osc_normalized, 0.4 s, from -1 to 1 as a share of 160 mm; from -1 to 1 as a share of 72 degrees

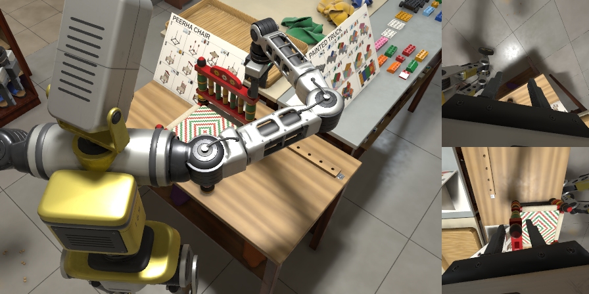R 448 -343 1057, 0 -1 -100, -89 46 0, 44. L 350 380 1079, 0 0 -100, 100 6 0, 54. Base. Camera -456 -288 1899, 62 4 -78, 7 -100 0

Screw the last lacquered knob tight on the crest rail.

[-0.311, -0.400, 0.071, 0.000, 0.000, 0.000, 0.20, 0.000, 0.000, 0.000, 0.000, 0.000, 0.000, 0.02, 0.000, 0.000, 0.000]
